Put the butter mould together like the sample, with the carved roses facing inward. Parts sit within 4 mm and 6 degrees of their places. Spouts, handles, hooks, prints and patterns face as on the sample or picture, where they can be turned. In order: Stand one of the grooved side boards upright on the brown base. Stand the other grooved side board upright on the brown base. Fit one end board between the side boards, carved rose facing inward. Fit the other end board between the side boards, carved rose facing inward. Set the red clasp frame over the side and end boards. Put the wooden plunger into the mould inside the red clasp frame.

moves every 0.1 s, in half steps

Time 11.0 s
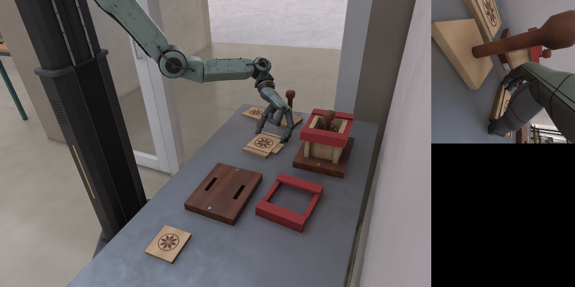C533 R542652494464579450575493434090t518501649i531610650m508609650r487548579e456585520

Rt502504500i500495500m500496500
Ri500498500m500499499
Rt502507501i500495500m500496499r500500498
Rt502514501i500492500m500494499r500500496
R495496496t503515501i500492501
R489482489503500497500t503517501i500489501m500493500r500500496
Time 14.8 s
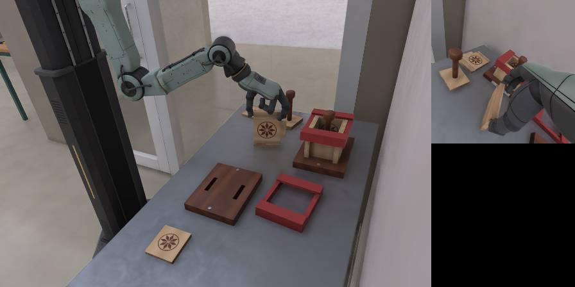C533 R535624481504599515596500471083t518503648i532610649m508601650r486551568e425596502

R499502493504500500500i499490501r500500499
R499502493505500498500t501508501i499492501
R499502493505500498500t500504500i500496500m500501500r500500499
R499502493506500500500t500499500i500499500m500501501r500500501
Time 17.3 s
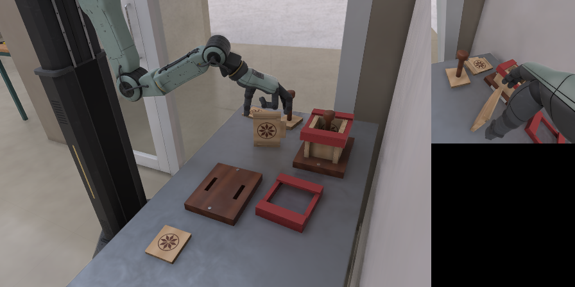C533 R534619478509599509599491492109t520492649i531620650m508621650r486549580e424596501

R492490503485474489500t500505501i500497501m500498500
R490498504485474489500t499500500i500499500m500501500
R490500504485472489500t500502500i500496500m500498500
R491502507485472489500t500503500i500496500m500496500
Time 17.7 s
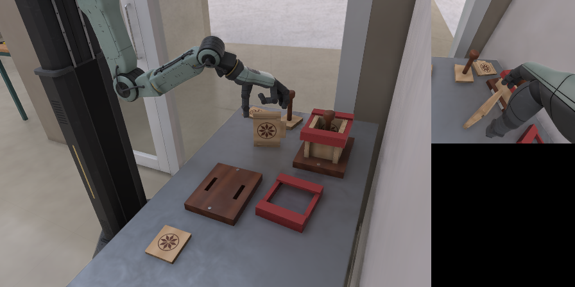C533 R532617478516599500598484511104t519495649i531617650m508619650r486549580e421597503

R491506507484474491500i500496500
R491508507484474491500t500503500i500496500m500495500
R491506507485474489500t500503500i500496500m500496500
R491508507484474491500i500496500m500495500
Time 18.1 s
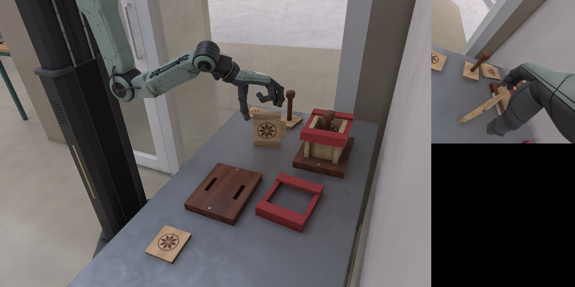C533 R531618479524597492592480533094t520499649i531611650m508613650r486549580e417597504

R490508504484472491500t500503500i500496500m500495500
R491508505485472489500t500506500i500495500m500495500
R491510505485474489500t500509500i500495500m500495500
R491510505484474491500t500509500i500495500m500495500
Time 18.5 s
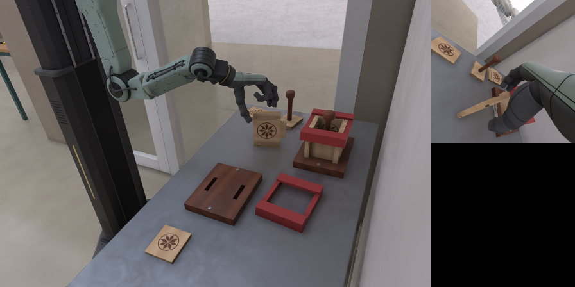C533 R529620481535593486580479556080t520506649i530605650m508606650r486549580e414598505

R491510505484474491500t500502500i500495500m500495500
R491510505485472489500t500501500i500495500m500495500
R490512504485472489500t500502500i500496500m500495500
R490512502485474489500i500496500m500495500
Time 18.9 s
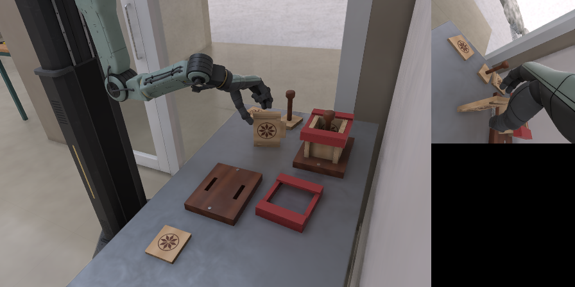C533 R527622482545587483564481574070t520511649i530598650m508600650r486549580e413598506

R490514502484474491500t500503500i500496500m500495500
R492514503484474491500i500496500m500495500
R492514503485472489500t500503500i500496500m500496500
R490514502485472489500t500506500i500495500m500494500
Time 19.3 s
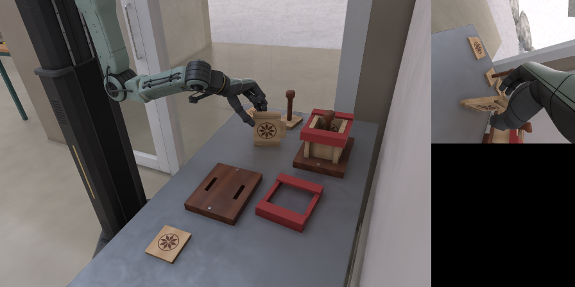C533 R526625482556581483546487588061t520514649i530594650m508594650r486549580e412598506

R491514501485474489500t500509500i500495500m500494500
R492514503485474489500t500511500i500495500m500494500
R493514501484474491500t500504500i500495500m500494500
R496514500486476492500t500504500i500495500m500494500
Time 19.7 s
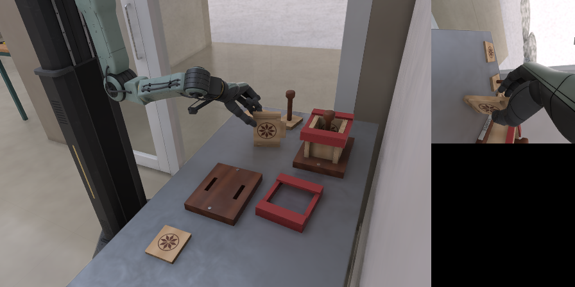C533 R524628483565574486527495596044t520524649i530587650m508586650r486549580e412598506

R500514500489482491500t500505500i500495500m500495500
R506518500493488495500t500506500i500496500
R513518499t500503499i500499500m500498499
R514514497t500511497i500495499m500494498r500500498
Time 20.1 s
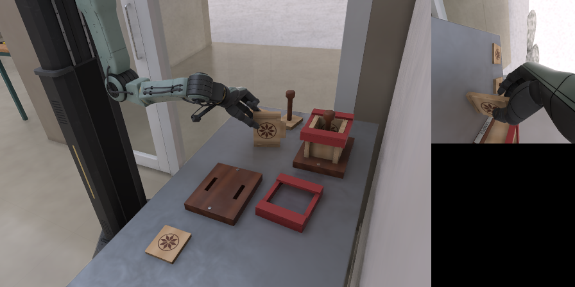C533 R526631483570571489517499599033t520529649i530582650m508581650r486549580e413598505

Rt499503500i500498500m500498500r501500500
R503502499t499502500i500496500m500496500
Rt500501501i500497500m500497501r500500501
Rt500504500i500496500m500496500
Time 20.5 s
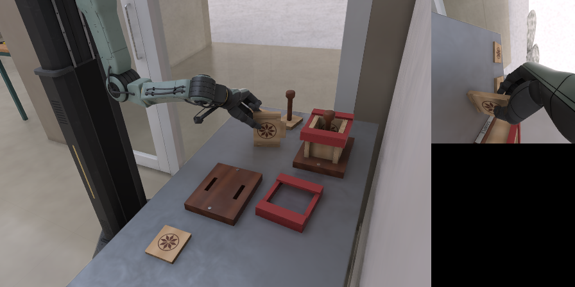C533 R527632483569571489517499599024t519534648i530578650m508576650r487549580e414598505

Ri500496500m500496500
Rt500504500i500496500m500495500
Rt500504500i500496500m500496500
R500500500498500499500t500504500i500496500m500495500
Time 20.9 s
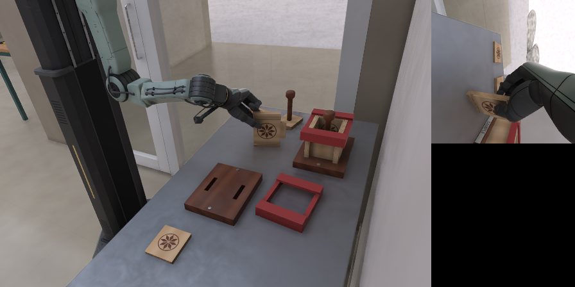C533 R527632483569571489517499599014t520539649i530573650m508571650r486549580e414598505

Rt500501500i500496500m501500500
Rt500499500i500495500
R500500500t500507498i500498499m500496498
Rt502519494i499493497m499490496r500500497
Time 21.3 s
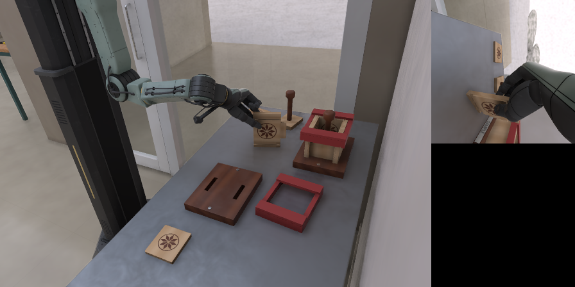C533 R527632483570571488517500599013t520538649i531569650m509570650r486549580e414598505

Rt503530489i498488495m498486494
Rt503531487i497486494m498486493r500500496
Rt503530488m499486493r500500497
Rr500500497
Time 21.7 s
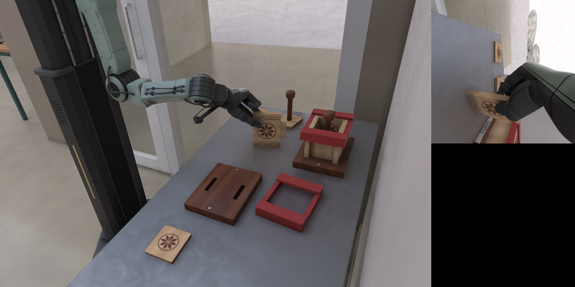C533 R527632483570571488517500599008t519542648i530570649m507569649r486549575e414598505

R500496500m500485493r500500497
R500484500r500501497
R499470497504502502500
R495470485511508505500r500501497
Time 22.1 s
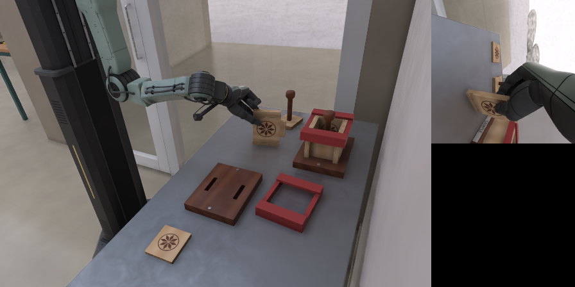C533 R527629482569571488518499598008t520542648i530569649m509569650r486550572e415598504

R493476471516516509500
R491482464521520511500r500501497
R490486461524522510500
R489488459525524513500
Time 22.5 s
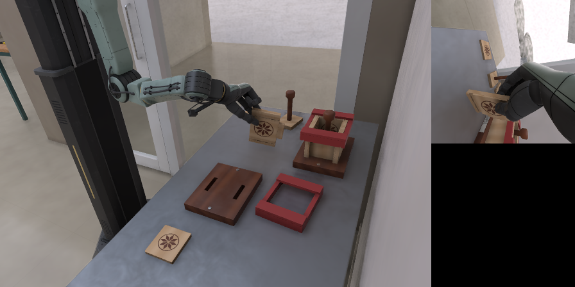C533 R525625475562578491532486594008t520542648i530569649m509569650r486551568e417597502

R486488460525524513500
R487490458523522512500
R489492459523522512500
R489492459525522513500
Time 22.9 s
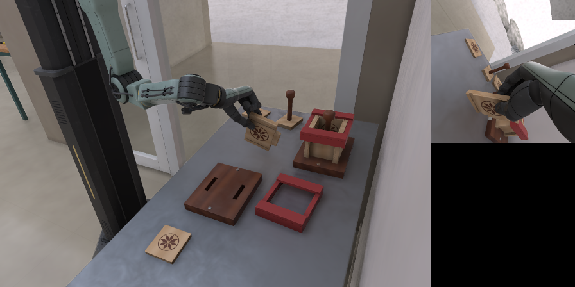C533 R522623466553585496549473583008t520542648i530569649m509569650r486551568e419597499

R489494459525524513500
R490492457523524512500
R489494459523522512500
R487494458523522512500
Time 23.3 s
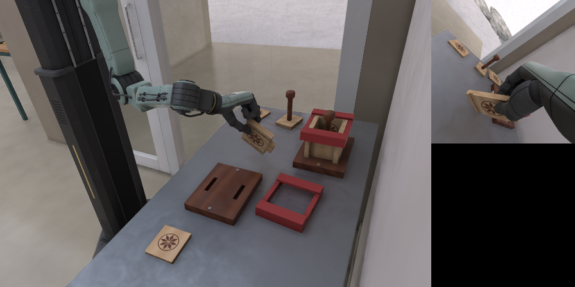C533 R519622458546589504564464568008t520542648i530569649m509569650r486551568e421596494

R487494458523522512500
R489494459525522513500
R489494459525522513500
R488496456523524512500
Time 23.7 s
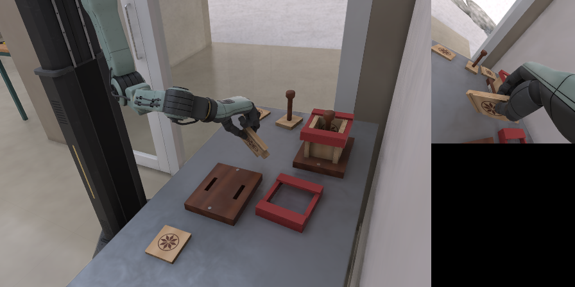C533 R516621448538591515579459546008t520542648i530569649m509569650r486551568e423595489

R487496458523524514500
R487494458523522514500
R488496456523522512500
R487498458525522513500
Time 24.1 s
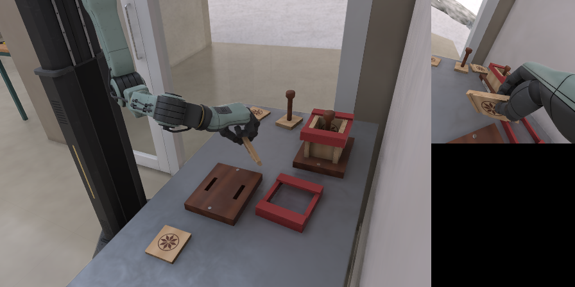C533 R513620439533591526589461524008t520542648i530569649m509569650r486551568e424594484

R487496458525522513500
R487496458523522512500
R488496456523524512500
R487496458523524512500
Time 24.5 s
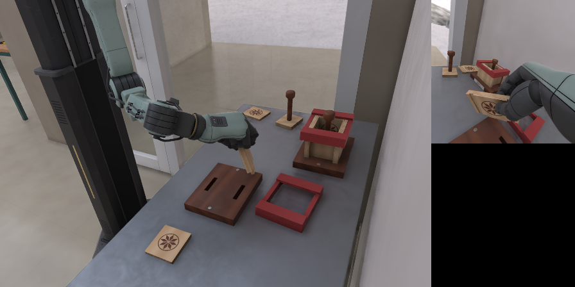C533 R510620430530587538594467500008t520542648i530569649m509569650r486551568e425592479

R487498458523522512500i498487495m497484492r500501499
R485498457524522514500
R485498457524522514500
R487498458523522512500
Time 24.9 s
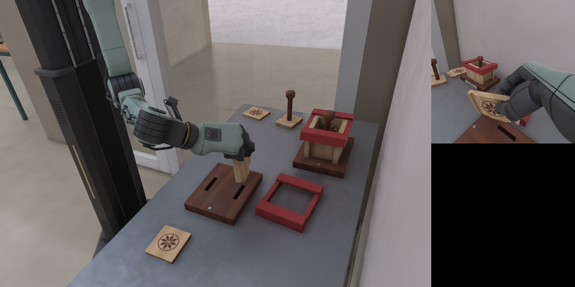C533 R507619421529582550595479479008t519542648i530570649m506568649r486552567e425590473

R486498460523522512500
R486498460523522512500
R486502460523522512500
R489510463521520513500
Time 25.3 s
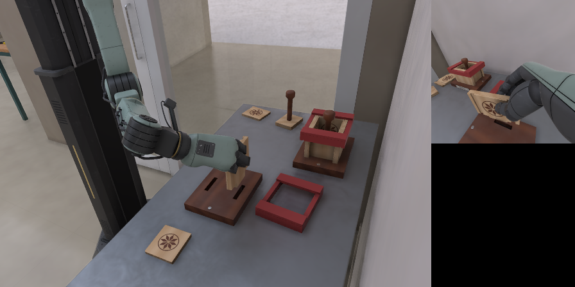C533 R504619412532574559592493460008t519542648i530570649m506568649r486552567e425588467

R490520472516516509500
R493526484507508503500
R497526497501502503500
R500516500
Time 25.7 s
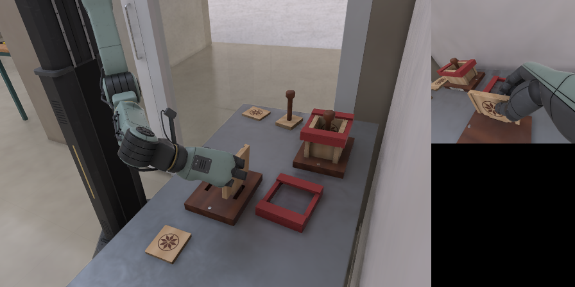C533 R502624408533571563589500454008t519542648i530570649m506568649r486552567e425587464

hold
hold
Rt502529488
R499500502
R501502503500500496500
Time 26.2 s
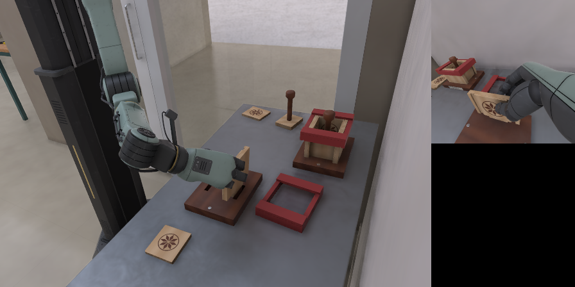C533 R502625408532571562589500454008t519542648i530570649m506568649r486552567e425587464

R501504503500498494500
R499504502500498494500
R500502500499498493500
R499504502499498493500
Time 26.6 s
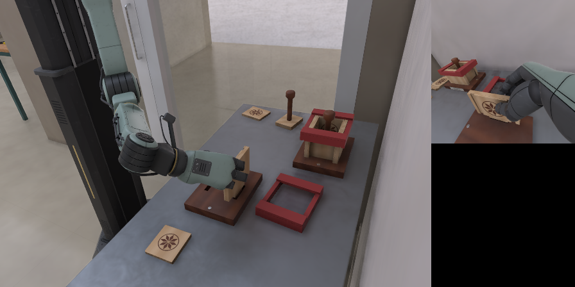C533 R503626409535570562589496455008t519542648i530570649m506568649r486552567e425587464

R499504502500498496500
R500508500499498497500
R500512500499498497500
R501516503
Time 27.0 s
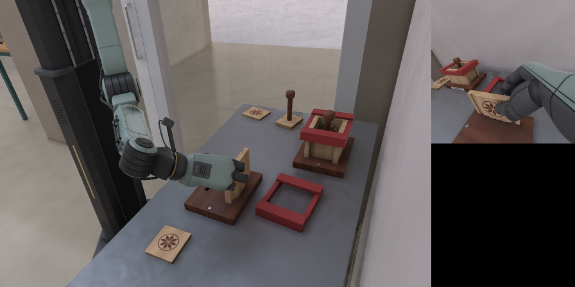C533 R503628409536569562590493456008t519542648i530570649m506568649r486552567e425587464

R502518505
R502524510497500501500
R504528512497500503500
R503530514497500503500
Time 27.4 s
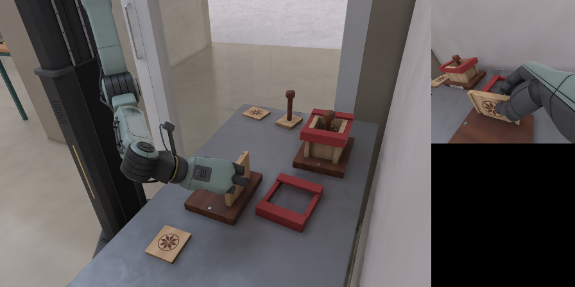C533 R503631410536570561590492456008t519542648i530570649m506568649r486552567e425587465

R504528512t501528489i498486495
R503524514t504529488m501486493
hold
R505524513
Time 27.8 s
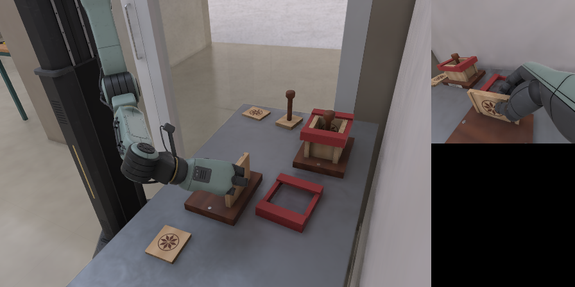C533 R502632410536571560589491456008t521542648i530570650m509569649r486552567e425587465

hold
Rt501522492i498489496m498489495
R503514508500500504500t500508498i499496499m499496499
R501508503t500499500i500501500m501500500
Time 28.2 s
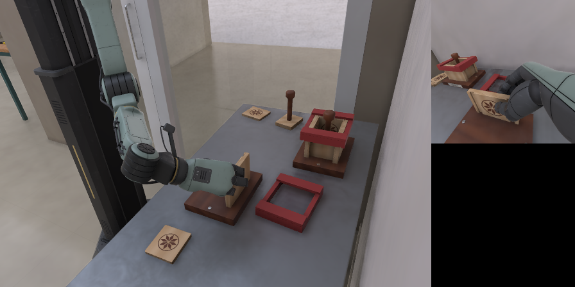C533 R502632409536571560590492456008t521542648i530571650m509569649r486552567e425587465

R501506503m501500500
Rm500500499
R501502503t499500500i500501500m499501500
Rt500498500i500503500m500503500
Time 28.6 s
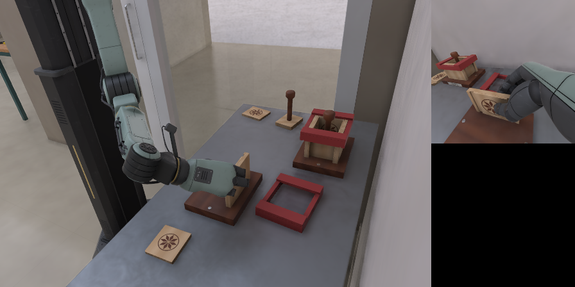C533 R503633410535572560590493456013t522540648i530572650m509571649r486552567e425587465

Rt499493500i500507500m500509500r500498504
Rt498489500i500509500m499512500r500497507
Rt499493500m499508500r500497508
Rt499497500r500499507
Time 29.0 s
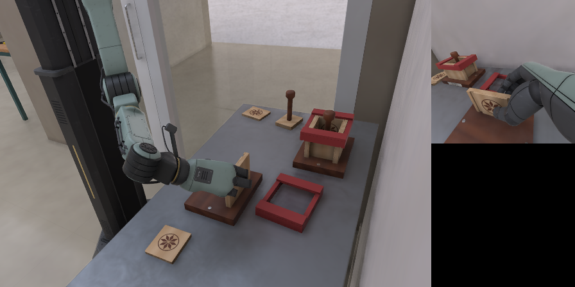C533 R503633410535572560590493456032t520531648i530581650m508582650r486549574e425587465

R500498500r500500505
R500488500r500500503
R500476500r500500502
R500464500
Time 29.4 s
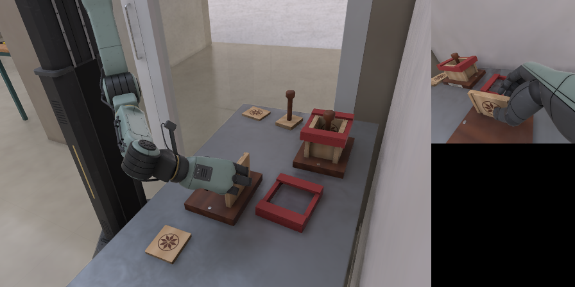C533 R503630410535572560590493456033t520530648i530582650m508582649r486548579e425587465

R500456500
R500460500
R500472500
R500486500
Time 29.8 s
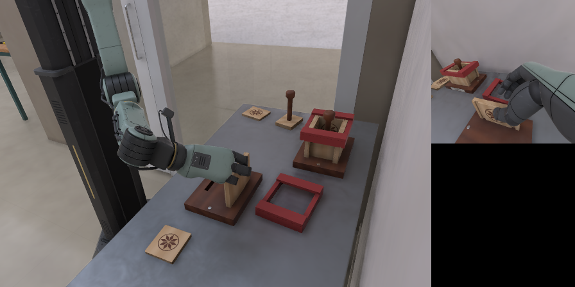C533 R503622410535572560590493456033t520530648i530582650m508582649r486548579e425587466

hold
hold
hold
Rt500495502i500506502m499495498
Rt499483503i497520503m498481484
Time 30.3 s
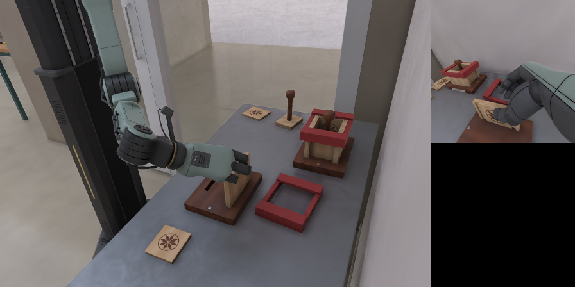C533 R503621410535572560590493456037t519527650i530587652m508578648r486548579e425587466

Rt500471502i496533501m499474464
Rt501468498i493531497m500479452
Rt501474496i493521495m501491461
Ri494509497m501497482
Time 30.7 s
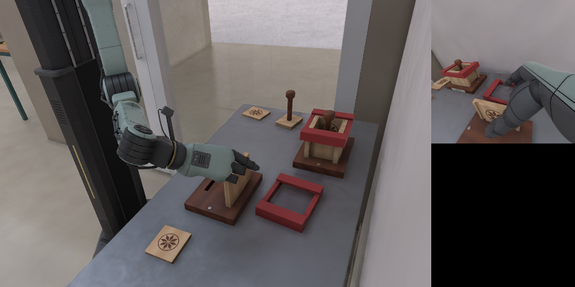C533 R503621410535572560590493456076t520491648i522620650m507553594r486548579e425587466

Rm501499493
Rm500500497
hold
R504500506498498499500
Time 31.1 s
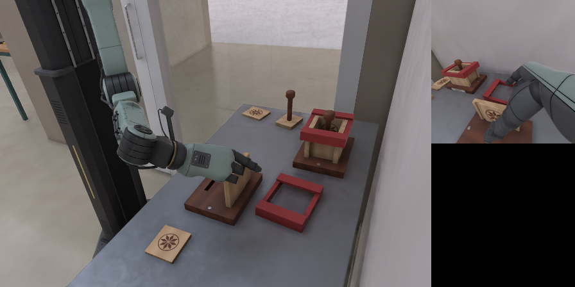C533 R503622410535572560590493456082t520487647i520625648m508552590r486548579e425587466

R512500518496494498500
R524502536493488497500t500505501i500495501
R537504557486480497500
R546504571482476497500
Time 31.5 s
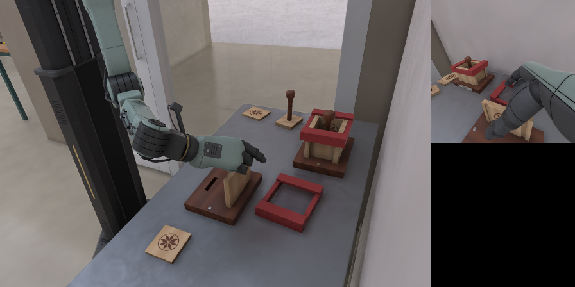C533 R509622419529576558594488468075t520492648i520620650m507552590r486548579e426588469

R551504580481474494500
R554504585481472494500
R553506587481472494500
R554504585481472494500
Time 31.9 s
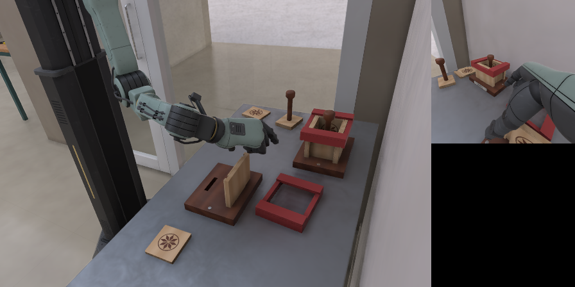C533 R520624437521584551598481491075t520492648i520620650m507552590r486548579e430591476

R555504586481472494500
R555506586481474494500
R555506588481474494500
R555504588481472494500
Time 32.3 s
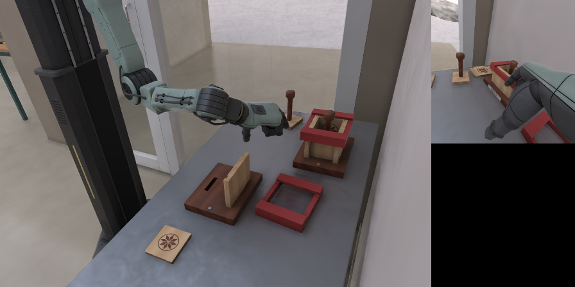C533 R532625456514590541596478515075t520492648i520620650m507552590r486548579e434591482

R555506586481472494500
R554508585481472494500
R555508586481472494500
R556508584481472494500
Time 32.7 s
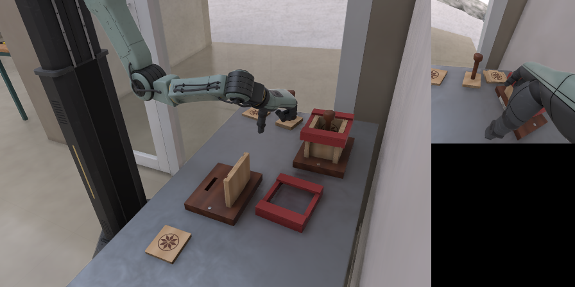C533 R545627475509595529590479539075t520492648i520620650m507552590r486548579e441590487

R556510584479472493500
R560512581481472494500
R560516579481472494500
R562520575481472494500
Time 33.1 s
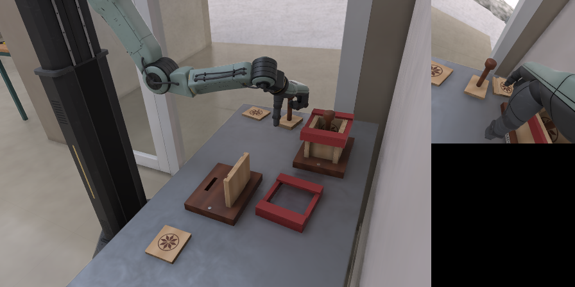C533 R558631492508598516578484561075t520492648i520620650m507552590r486548579e451587491

R563526572481472494500
R566532566481474494500
R567538562483474495500
R562540558483476495500
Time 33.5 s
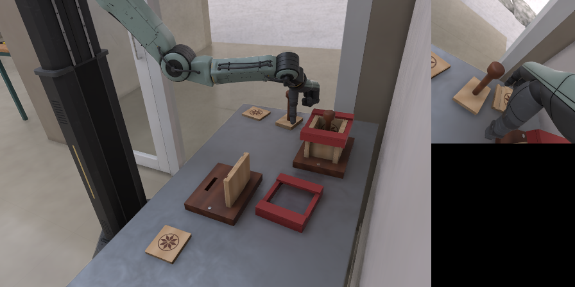C533 R572639507509600503563492577075t520492648i520620650m507552590r486548579e466579495

R553540550483478493500
R543538542485482494500
R528526531489486495500
R517516518493492497500
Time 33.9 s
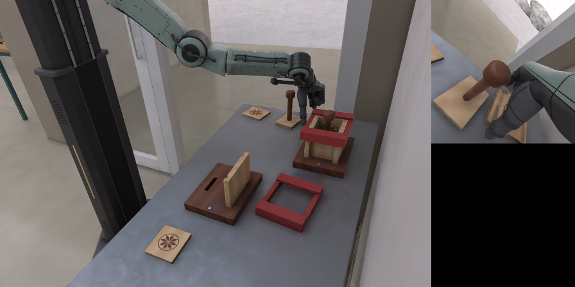C533 R581646515512599494552499586075t520492648i520620650m507552590r486548580e479570499

R507508505
R502502501501500498500
hold
hold
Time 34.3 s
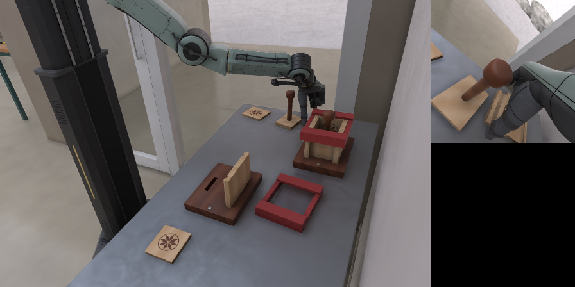C533 R581646515513599494552498586075t520492648i520620650m507552590r486548580e480569500

R501514498
R503526497
R503528499
R500526500t500503500i500496500
